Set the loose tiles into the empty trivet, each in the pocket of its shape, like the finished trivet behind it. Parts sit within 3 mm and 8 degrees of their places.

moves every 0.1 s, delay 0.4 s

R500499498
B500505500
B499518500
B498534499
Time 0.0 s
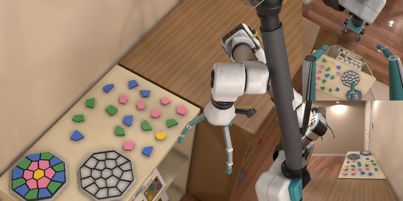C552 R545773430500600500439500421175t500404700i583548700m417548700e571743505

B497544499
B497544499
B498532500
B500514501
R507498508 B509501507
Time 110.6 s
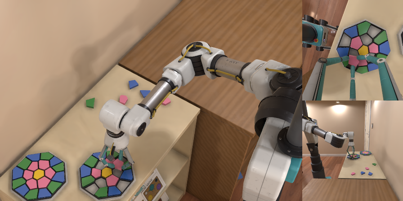C552 R472842451500600500427501568029t500481699i519511699m482511699e540771513

R500499499500500500500
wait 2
R501501499500501499500
R501502499
R501503499
R500503499t500507498i488493496m510496497
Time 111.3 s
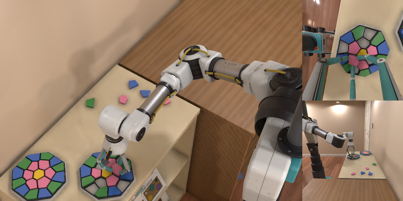C552 R471842448500600499436500576029t500481699i519511699m482511699e538772511

R500502499500501500500t500502499i496498499m503498499
R500501498t500499500i501500500m499500500
Rt500499500i501501500m499501500
Rt500498500i501501500m499501500
R501499499i501501500m499501500
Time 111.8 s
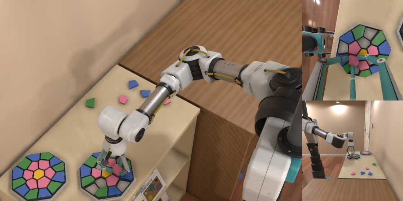C552 R471844448501600499436501577030t500481699i520511699m482511699e538772511

Rm499501500
Rt500498500m499500500
Ri500500499
Rt500498500m499500500
Ri500499500
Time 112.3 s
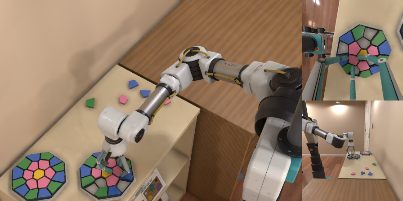C552 R471844448501600499437501578035t500478699i522513700m480512699e538773510

hold
Rt500499500i501500500m499500500
R501497501
R504495505500499500500
R510493516
R516493528500498500500
R524494543500498500500
R530496553500498500500
R535498561500497500500e553486538
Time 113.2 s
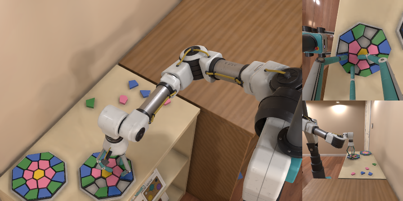C552 R472843449501600499437501577039t500474699i523513699m478513699e539772511

R536499563500497500500e556483536
R536499564500497500500
R536498564501497500500
R536498564501497500500
R536498564501497499500
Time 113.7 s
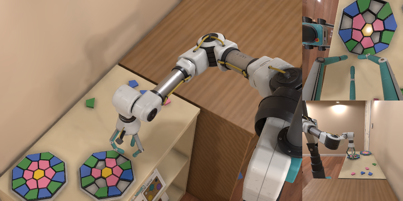C552 R482842470500600499434501575039t500474699i523513699m478513699e554769524

R535499564500497499500
R536500564500497499500
R535501564501497500500e551478510
R535502562501497500500e546478507
R530505554
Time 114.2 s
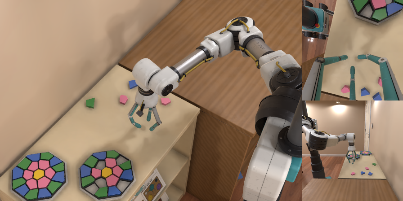C552 R497842499500600499431501572039t500474699i523513699m478513699e579762536

R524506543501498500500
R516507528
R510504516
R505502506
R502500501500500500500
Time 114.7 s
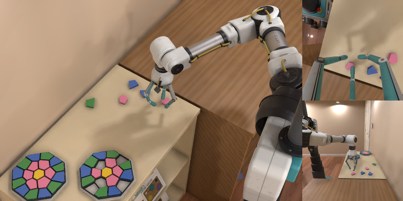C552 R511843525500600499428501569039t500474699i523513699m478513699e599753540

hold
hold
hold
R500503498
R499507497
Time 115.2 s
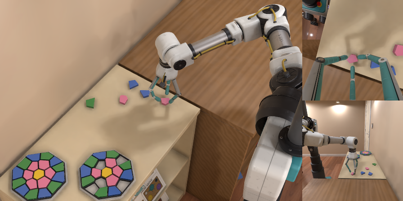C552 R515845532500600500427500568039t500474699i523513699m478513699e604752540

R499509497
R499508498501501501500t500502500i498499500m502499500
R500505499t500504500i496498500m504498500
R501503499
R501501499500500500500t500504500i496498500m504498500
Rt500504500i497498500m504498500
Ri497498500
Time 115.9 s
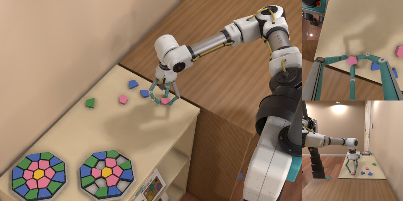C552 R514848531500600500427500569038t500475699i523513699m478513699e603753540

Rt500501499
Rt500505498i493496497m508495497
R500498498t500510497i488493496m513492495
R499492496500499500500i487493496m513491495
R496486493500497500500t500508498i490495497m510493496
R488480483500493500500t500506499i493496498m508494498
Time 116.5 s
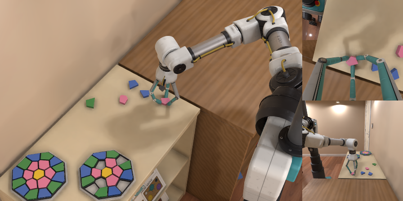C552 R514849531500600500427500569028t500480699i518510699m482511700e603753540

R478479472501488500500m508494497
R467482458501483500500
R459488449501478500500t500507498e455511497
R455494442500476500500e447513494
R453497440500474500500
